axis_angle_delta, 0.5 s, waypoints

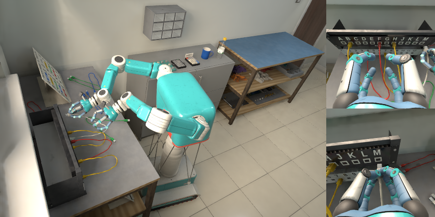R 689 -98 170, 92 14 -35, -17 -67 -72, 2, tips 0 -1 120, 6 0 123, 0 14 122, -16 0 122. L 568 88 242, 83 14 -54, 50 -62 61, 36, tips 0 25 123, 25 0 123, 0 -25 123, -25 0 123. Base. Camera 644 985 1164, -34 -68 -66, -93 33 14

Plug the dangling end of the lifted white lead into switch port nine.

right position: 0.7 0.1 0.1; rotation: -0.12 0.98 0.15 6.1; gripper: 0.0; thumb: 0.0 1.3 -0.9; index: -2.6 0.0 -2.0; middle: 0.0 -2.5 -1.7; ring: 2.7 0.0 -1.8
left position: 0.0 0.0 0.0; gripper: 3.5; index: 0.0 0.0 0.0; middle: 0.0 0.0 0.0; ring: 0.0 0.0 0.0
base: 0.0 0.0 0.0
